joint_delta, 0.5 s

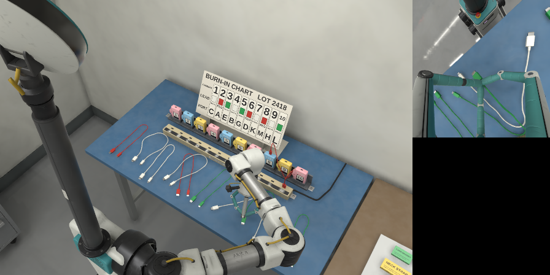R joints 79 39 -85 102 91 -102 43, 510 -185 819, -31 -11 -94, 88 34 -33, 0, tips 0 -4 165, 7 3 167, -7 3 168. Torso joints 317. Base. Camera -230 -603 2300, 51 41 -75, 58 -81 -4

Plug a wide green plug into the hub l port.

R510561531590373594565501t500505497i490495494m510496494 B500500500
